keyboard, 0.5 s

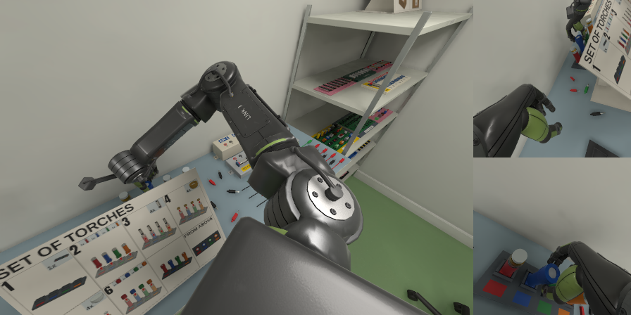R -313 498 366, 2 100 0, -46 1 89, 40, tips 14 19 124, 24 74 125, 6 73 124, -10 43 56, -22 42 51. L -556 391 25, 0 100 0, -2 0 -100, 13, tips 15 -27 124, 15 -66 125, 7 -44 74, -10 -40 66, -21 -39 60. Base. Head -59 44. Camera 623, 0 70 72, 100 0 0

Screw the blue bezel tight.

R> a1 r1 q19 z3 thumb 1 -1 0 middle 0 2 1 ring 1 -3 9 little 1 -4 7 L> d1 w1 x1
